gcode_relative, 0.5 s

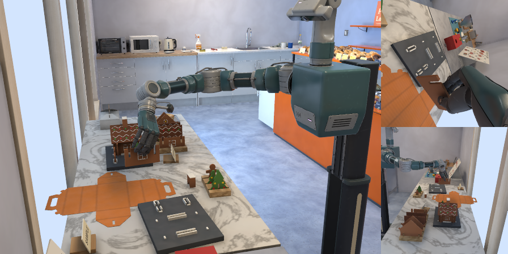R 641 -119 182, 43 10 -90, -30 95 -3, 1, tips 15 37 124, 21 54 125, 4 53 125, -13 50 122, -28 51 110. Base. Camera 724 1080 630, -20 -94 -29, -98 21 -2

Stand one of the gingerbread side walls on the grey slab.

G91 G1 X-1.7 Y0.7 Z1.7 A0.0 B0.0 C0.0 S0.0
M100 (base) 3.0 12.4 0.5
